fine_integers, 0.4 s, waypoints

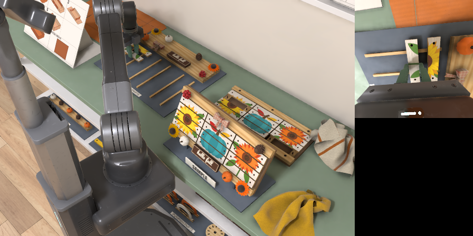R 455 576 31, 0 -1 -100, 99 11 0, 27. Base. Camera -300 -776 1229, 40 55 -73, 79 -61 -2
45528,57556,3065,20972,23310,-114,2687,0,0,0

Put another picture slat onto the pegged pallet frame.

45517,57487,6618,20971,23309,-119,0,0,0,0
